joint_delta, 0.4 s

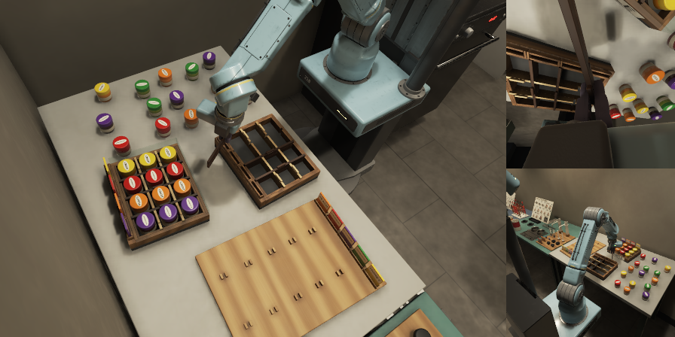R joints -15 40 -4 93 -17 56 -33, 603 105 126, 1 -7 -100, 53 -85 7, 5. Torso joints 530. Base. Camera 914 581 861, -36 -41 -84, -83 55 9

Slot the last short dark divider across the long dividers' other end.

R371429395712575358853495 B500500500
